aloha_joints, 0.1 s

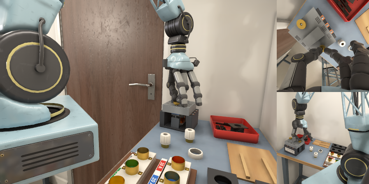R joints -22 14 -19 126 4 41 105, 550 35 141, 0 -3 -100, -26 -97 3, 3, tips 0 -13 174, 30 95 176, 0 13 177, -30 95 176. Torso joints 480. Camera 88 -397 264, 53 83 -17, 84 -54 0
[-0.388, 0.244, -0.335, 2.191, 0.075, 0.724, 1.837, 0.02, 0.000, -0.013, 0.174, 0.030, 0.095, 0.176, 0.000, 0.013, 0.177, -0.030, 0.095, 0.176, 0.480]

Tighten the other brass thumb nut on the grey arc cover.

[-0.417, 0.257, -0.372, 2.187, 0.105, 0.732, 2.034, 0.00, 0.000, -0.018, 0.174, 0.030, 0.112, 0.166, 0.000, 0.013, 0.176, -0.030, 0.112, 0.166, 0.480]
